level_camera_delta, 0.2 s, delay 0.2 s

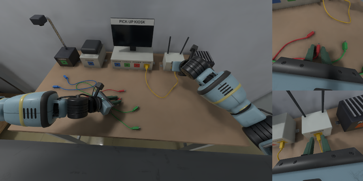R 239 430 473, 5 64 76, 100 0 -7, 25. L -102 499 288, 55 65 53, 69 1 -73, 24. Base. Head 3 55. Camera 516, 0 82 57, 100 0 0

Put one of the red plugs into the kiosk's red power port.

R500500500 L500500500500500500476 B500500500
